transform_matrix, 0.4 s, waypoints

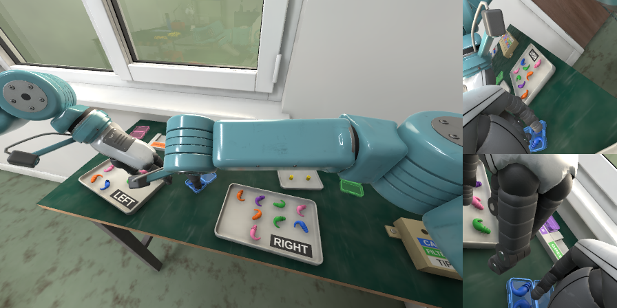R 520 163 26, 0 0 -100, 91 41 0, 6, tips 15 32 124, 15 62 126, 7 44 73. L 475 250 63, 19 0 -98, -1 100 0, 40, tips 15 -9 124, 15 -84 125, 7 -43 74. Base. Camera 283 19 358, 72 17 -68, 23 -97 0
right matrix: -0.411 0.912 0.003 0.520 0.912 0.411 -0.001 0.163 -0.002 0.003 -1.000 0.026; gripper: 0.006; thumb: 0.015 0.032 0.124; index: 0.015 0.062 0.126; middle: 0.007 0.044 0.073
left matrix: -0.981 -0.013 0.194 0.475 -0.013 1.000 -0.001 0.250 -0.194 -0.003 -0.981 0.063; gripper: 0.040; thumb: 0.015 -0.009 0.124; index: 0.015 -0.084 0.125; middle: 0.007 -0.043 0.074
base: 0.000 0.000 0.000

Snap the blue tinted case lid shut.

right matrix: -0.487 0.873 -0.038 0.531 0.870 0.488 0.072 0.159 0.082 0.002 -0.997 0.056; thumb: 0.015 0.031 0.124; middle: 0.007 0.044 0.074
left matrix: -0.862 0.236 0.448 0.483 0.204 0.972 -0.119 0.220 -0.463 -0.011 -0.886 0.064; middle: 0.007 -0.043 0.075
